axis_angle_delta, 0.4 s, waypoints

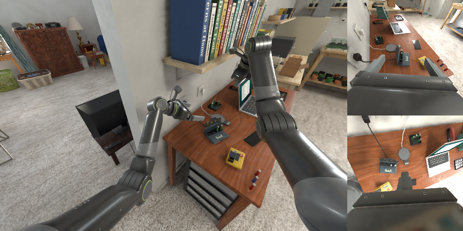R 728 -364 386, 42 -11 -90, 53 -78 34, 0. L 643 -142 289, 35 -83 -44, -92 -39 0, 110. Camera 143 -8 679, 77 -5 -63, -6 -100 0

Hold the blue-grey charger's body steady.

right position: 0.0 0.0 -9.6; rotation: -0.23 0.95 -0.22 0.1
left position: 0.0 0.0 -9.6
